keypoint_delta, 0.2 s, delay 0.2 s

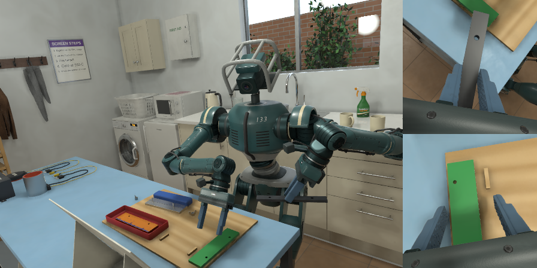R -33 523 807, -34 83 -44, -80 -1 60, 66. L 216 412 763, -52 84 13, 25 0 97, 23. Base. Camera 599, -3 25 97, 99 11 0

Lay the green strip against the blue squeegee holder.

R521500488486499500496501512 L500500500497499487504499513 B500500500
